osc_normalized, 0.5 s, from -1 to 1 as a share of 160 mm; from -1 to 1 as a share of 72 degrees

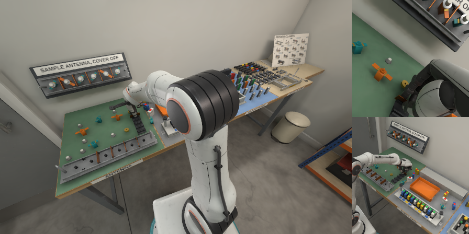R 673 191 37, 9 1 -100, 98 15 9, 1, tips 21 55 177, 34 77 179, 9 77 179, -14 57 94, -30 56 85. Base. Camera 18 131 611, 67 -23 -71, -32 -95 0

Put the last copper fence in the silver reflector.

[-0.095, 0.093, 0.295, 0.000, 0.000, 0.076, 1.00, 0.007, 0.051, -0.017, -0.010, -0.022, -0.014, -0.005, -0.023, -0.016, 0.001, 0.000, -0.035, 0.010, -0.001, -0.023, 0.000, 0.000, 0.000]
